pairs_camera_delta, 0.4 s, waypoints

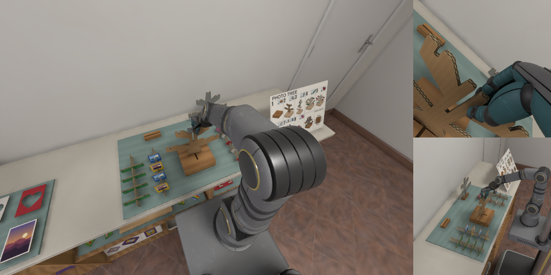R -47 -27 688, -8 66 75, -40 -71 58, 2, tips 13 32 105, 18 47 105, 3 46 106. Base. Head -23 51. Camera 745, 0 -63 -78

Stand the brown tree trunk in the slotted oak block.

position x=+0 y=+3 z=+3 rotation rx=+0.7 ry=-0.9 rz=-1.9 grip=-2 thumb thumb_x=+1 thumb_y=+8 thumb_z=-2 index index_x=+0 index_y=-5 index_z=-2 middle middle_x=+0 middle_y=-3 middle_z=-1 | base forward=+0 left=+0 turn_left=+0.0 | head pan=+0.1 tilt=-0.1
